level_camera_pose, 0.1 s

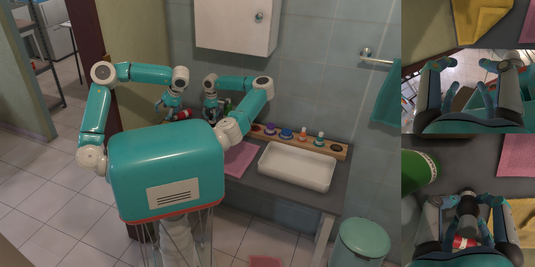R 28 956 1461, 0 100 0, -95 0 -31, 34, tips 0 -27 122, 26 0 123, 0 21 123, -21 0 122. L -179 745 1190, -38 89 25, 91 31 26, 56, tips 0 34 123, 35 0 123, 0 -35 123, -35 0 123. Base. Camera 1020, -2 59 81, 100 3 0
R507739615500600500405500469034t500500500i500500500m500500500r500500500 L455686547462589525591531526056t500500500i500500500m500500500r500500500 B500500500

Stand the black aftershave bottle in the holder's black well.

R509734614500600499405500469018t500512495i481500492m500483491r517500492
